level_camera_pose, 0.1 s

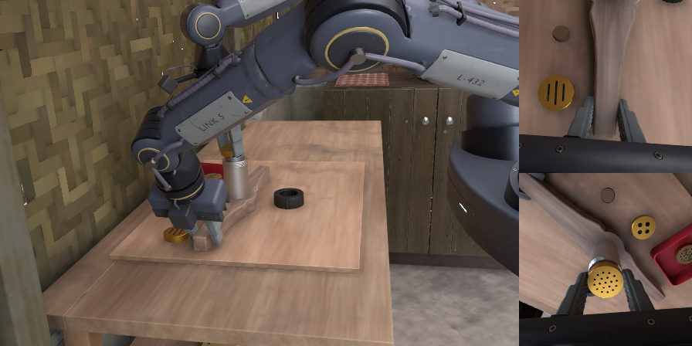R -65 255 943, 14 99 9, -53 0 85, 43. L -106 363 793, 15 86 48, 96 0 -29, 29. Base. Camera 390, -1 31 95, 100 5 0
R484564486514599509447500585043 L474591448515586548596500471029 B500500500

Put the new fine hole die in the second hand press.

R484565486514599509447500585033 L474591448515586548596500471000
